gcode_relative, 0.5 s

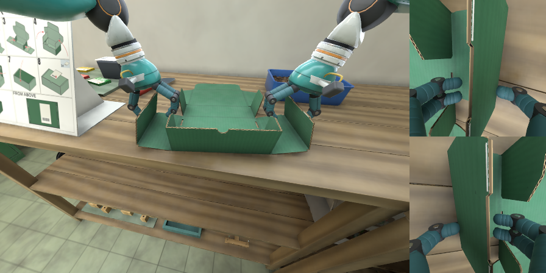R 523 -177 26, -1 26 -97, -1 97 26, 47, tips 0 -35 131, 12 30 131, -12 30 131. L 523 154 23, -1 -24 -97, -2 97 -24, 48, tips 0 35 131, 12 -30 130, -12 -30 131. Base. Head 4 40. Camera 193 6 238, 76 5 -65, 7 -100 0

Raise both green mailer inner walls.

T1 G91 G1 X-0.6 Y9.8 Z20.8 A0.0 B0.0 C0.0 S31.1
T1 M100 (thumb) 0.0 3.5 -0.4
T2 G91 G1 X-0.3 Y-9.8 Z21.1 A0.0 B0.0 C0.0 S32.1
T2 M100 (thumb) 0.0 -3.3 -1.7
